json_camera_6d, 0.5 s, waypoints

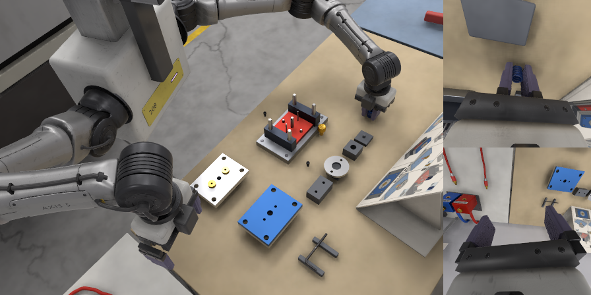R -75 142 659, 15 59 80, 40 -77 49, 94. L 448 -107 1183, 15 59 80, 73 48 -49, 19. Base. Camera 967, -15 -59 -80
{"right": {"position": [-0.075, 0.142, 0.659], "rotation": [-0.905, -0.246, 0.348, 0.400, -0.773, 0.493], "gripper": 0.094}, "left": {"position": [0.448, -0.107, 1.183], "rotation": [0.668, -0.655, 0.355, 0.729, 0.478, -0.490], "gripper": 0.019}, "base": [0.000, 0.000, 0.000]}

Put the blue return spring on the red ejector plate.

{"right": {"position": [-0.075, 0.142, 0.659], "rotation": [-0.905, -0.246, 0.348, 0.400, -0.773, 0.493], "gripper": 0.094}, "left": {"position": [0.433, -0.116, 1.169], "rotation": [0.668, -0.655, 0.355, 0.729, 0.477, -0.491], "gripper": 0.017}, "base": [0.000, 0.000, 0.000]}
